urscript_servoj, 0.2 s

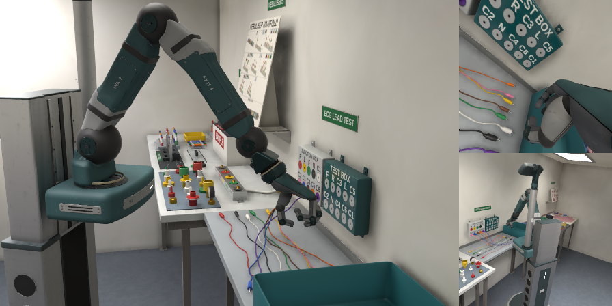R joints 3 24 121 -4 -15, 583 -23 152, 4 -16 -99, 99 15 1, 11, tips 17 28 106, 17 66 108, 6 43 74. Torso joints 673. Base. Camera 652 -1091 575, -21 95 -22, 98 22 0
servoj([0.0556, 0.4257, 2.1133, -0.0717, -0.2630])
rq_move(226)
set_thumb([0.017, 0.028, 0.106])
set_index([0.017, 0.066, 0.108])
set_middle([0.006, 0.043, 0.074])
set_torso([0.673])
set_base([0.000, 0.000, 0.0000])

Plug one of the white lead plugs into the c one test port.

servoj([0.0852, 0.5062, 2.1119, -0.1830, -0.4357])
set_thumb([0.017, 0.029, 0.106])
set_index([0.017, 0.065, 0.108])
